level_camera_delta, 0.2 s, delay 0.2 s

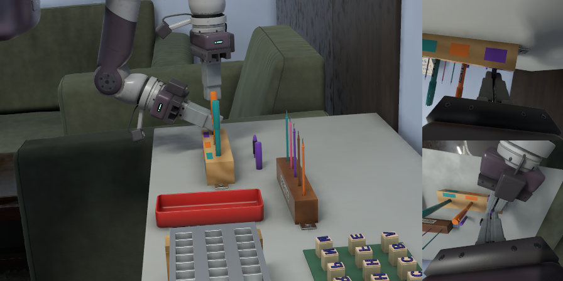R -17 337 1343, 0 100 0, -36 0 93, 3. L -16 398 1342, 89 43 -14, 15 1 99, 9. Base. Camera 466, -2 31 95, 100 6 0

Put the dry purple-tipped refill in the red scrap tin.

R500483501500500500497 L500500500500500500491 B500500500
